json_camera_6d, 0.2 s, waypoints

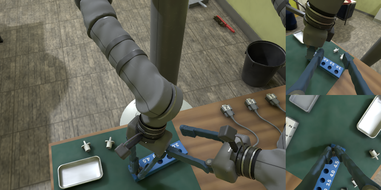R -10 200 676, -17 77 62, -85 -43 30, 8. L 91 115 633, -71 -11 70, 60 -62 50, 54. Camera 694, -1 -63 -78
{"right": {"position": [-0.010, 0.200, 0.676], "rotation": [-0.501, 0.470, -0.727, -0.848, -0.434, 0.303], "gripper": 0.008}, "left": {"position": [0.091, 0.115, 0.633], "rotation": [-0.376, -0.777, -0.505, 0.601, -0.619, 0.505], "gripper": 0.054}}

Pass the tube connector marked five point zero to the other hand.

{"right": {"position": [-0.010, 0.196, 0.672], "rotation": [-0.505, 0.469, -0.724, -0.848, -0.425, 0.317], "gripper": 0.022}, "left": {"position": [0.090, 0.114, 0.633], "rotation": [-0.376, -0.777, -0.505, 0.601, -0.619, 0.505], "gripper": 0.054}}
